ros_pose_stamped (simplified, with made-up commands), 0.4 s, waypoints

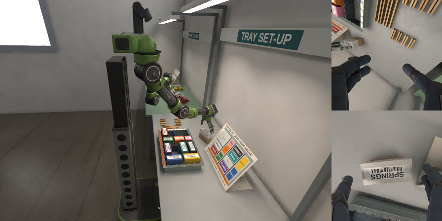R 607 112 991, 17 6 -98, 37 -93 0, 126, tips 0 -74 146, 12 73 147, -12 73 147. L 350 502 1134, 35 -42 -84, -20 84 -50, 59, tips 0 39 145, 12 -38 147, -12 -38 146. Base. Camera 80 -1102 1791, 11 89 -45, 99 -11 2
right_pose: {position: {x: 0.6065, y: 0.1124, z: 0.9906}, orientation: {x: -0.978, y: -0.188, z: -0.088, w: 0.016}}
right_gripper: {position: 0.1261}
right_thumb: {thumb_x: 0.0000, thumb_y: -0.0740, thumb_z: 0.1460}
right_index: {index_x: 0.0115, index_y: 0.0731, index_z: 0.1468}
right_middle: {middle_x: -0.0115, middle_y: 0.0734, middle_z: 0.1469}
left_pose: {position: {x: 0.3498, y: 0.5021, z: 1.1345}, orientation: {x: -0.142, y: 0.948, z: -0.242, w: 0.148}}
left_gripper: {position: 0.0592}
left_thumb: {thumb_x: 0.0000, thumb_y: 0.0386, thumb_z: 0.1453}
left_index: {index_x: 0.0115, index_y: -0.0376, index_z: 0.1466}
left_middle: {middle_x: -0.0115, middle_y: -0.0378, middle_z: 0.1464}
base: {forward: 0.0000, left: 0.0000, turn_left: 0.000}

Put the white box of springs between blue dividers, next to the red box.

right_pose: {position: {x: 0.6060, y: 0.1118, z: 0.9513}, orientation: {x: -0.977, y: -0.192, z: -0.087, w: 0.016}}
right_gripper: {position: 0.1222}
right_thumb: {thumb_x: 0.0000, thumb_y: -0.0700, thumb_z: 0.1460}
right_index: {index_x: 0.0115, index_y: 0.0681, index_z: 0.1468}
right_middle: {middle_x: -0.0115, middle_y: 0.0681, middle_z: 0.1471}
left_pose: {position: {x: 0.3502, y: 0.5023, z: 1.1343}, orientation: {x: -0.142, y: 0.948, z: -0.242, w: 0.148}}
left_gripper: {position: 0.0597}
left_thumb: {thumb_x: 0.0000, thumb_y: 0.0389, thumb_z: 0.1453}
left_index: {index_x: 0.0115, index_y: -0.0377, index_z: 0.1466}
left_middle: {middle_x: -0.0115, middle_y: -0.0379, middle_z: 0.1463}
base: {forward: 0.0000, left: 0.0001, turn_left: 0.000}
